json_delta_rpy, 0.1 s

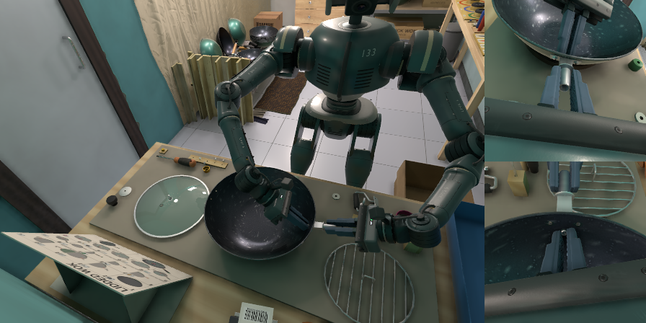R 582 -7 82, 4 79 -61, 96 13 24, 7. L 580 67 105, 1 -91 -42, -100 -1 0, 14. Base. Camera 1004 55 748, -63 -35 -69, -40 91 -10

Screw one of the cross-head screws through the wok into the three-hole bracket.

{"right": {"position": {"x": -0.7, "y": -0.2, "z": 0.6}, "rotation": {"roll": -0.7, "pitch": 10.1, "yaw": -5.3}, "grip": 0.05}, "left": {"grip": 0.00}}
